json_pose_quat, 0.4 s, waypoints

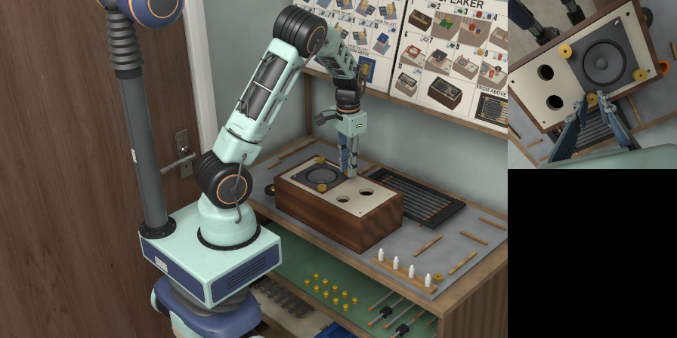R 505 53 151, 0 0 -100, 21 98 0, 23. Base. Camera -675 -999 1090, 54 67 -51, 75 -65 -7
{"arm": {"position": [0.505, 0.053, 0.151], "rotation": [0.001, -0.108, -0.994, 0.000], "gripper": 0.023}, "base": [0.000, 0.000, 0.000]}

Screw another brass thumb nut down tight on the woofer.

{"arm": {"rotation": [0.001, -0.475, -0.880, 0.000], "gripper": 0.018}}
